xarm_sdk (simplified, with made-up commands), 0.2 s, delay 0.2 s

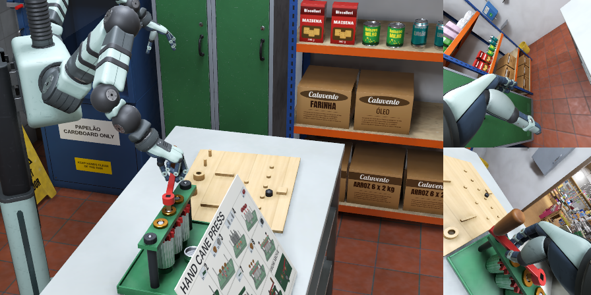R 278 -550 194, 3 4 -100, 91 -41 1, 12, tips 13 26 105, 20 50 106, 5 51 105, -8 36 47. L 489 275 246, 0 0 -100, -100 0 0, 81, tips 13 10 103, 18 -89 104, 3 -89 105, -11 -90 102. Base. Camera -88 -1901 1013, 31 83 -47, 93 -36 -3
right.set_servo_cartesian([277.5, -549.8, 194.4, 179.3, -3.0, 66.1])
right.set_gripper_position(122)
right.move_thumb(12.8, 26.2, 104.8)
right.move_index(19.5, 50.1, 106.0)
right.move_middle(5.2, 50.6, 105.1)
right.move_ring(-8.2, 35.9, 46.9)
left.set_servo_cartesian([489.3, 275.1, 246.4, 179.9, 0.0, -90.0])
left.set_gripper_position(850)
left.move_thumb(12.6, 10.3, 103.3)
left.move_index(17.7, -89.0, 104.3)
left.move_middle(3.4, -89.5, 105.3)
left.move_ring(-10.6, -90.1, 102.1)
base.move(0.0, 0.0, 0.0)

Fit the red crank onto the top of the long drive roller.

right.set_servo_cartesian([277.3, -548.9, 189.3, 179.4, -3.0, 66.1])
right.set_gripper_position(0)
right.move_thumb(13.8, 38.8, 100.8)
right.move_index(18.4, 42.8, 103.7)
right.move_middle(5.0, 45.7, 103.1)
right.move_ring(-8.2, 36.0, 46.8)
left.set_servo_cartesian([489.4, 275.3, 246.4, 179.9, 0.1, -90.0])
base.move(0.0, 0.1, 0.0)
